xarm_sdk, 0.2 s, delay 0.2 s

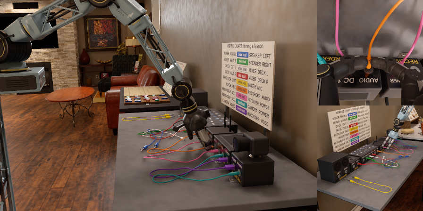R 816 -331 42, 38 -1 -93, 14 99 4, 4, tips 0 -16 159, 30 126 155, 0 11 161, -30 126 155. Camera 285 -1398 469, 29 94 -20, 95 -30 -3
arm.set_servo_cartesian([815.6, -331.3, 42.3, 177.3, 22.2, 170.9])
arm.set_gripper_position(20)
arm.move_thumb(0.0, -16.3, 158.9)
arm.move_index(30.3, 125.6, 155.5)
arm.move_middle(0.0, 10.7, 161.1)
arm.move_ring(-30.3, 125.7, 155.4)

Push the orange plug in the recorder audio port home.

arm.set_servo_cartesian([818.4, -332.0, 42.7, 177.3, 22.2, 170.9])
arm.set_gripper_position(0)
arm.move_thumb(0.0, -5.2, 151.1)
arm.move_index(30.3, 125.0, 156.2)
arm.move_middle(0.0, -6.4, 150.1)
arm.move_ring(-30.3, 125.8, 155.3)
